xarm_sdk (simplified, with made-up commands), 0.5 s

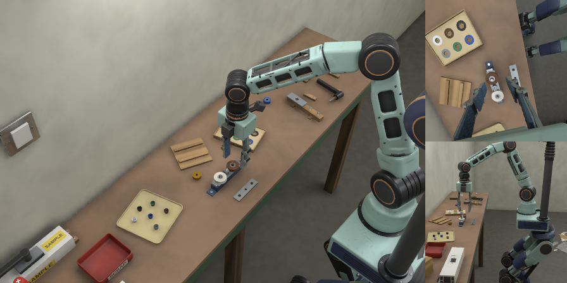R 459 165 92, 0 0 -100, -100 -5 0, 54. Base. Camera -153 900 1186, 47 -49 -73, -72 -69 0
arm.set_servo_cartesian([458.7, 165.0, 91.6, 179.9, -0.1, -87.1])
arm.set_gripper_position(335)
base.move(0.0, 0.0, 0.0)

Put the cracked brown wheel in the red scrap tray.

arm.set_servo_cartesian([469.6, 161.3, 48.6, 180.1, -0.3, -87.1])
base.move(-0.1, 0.1, 0.0)
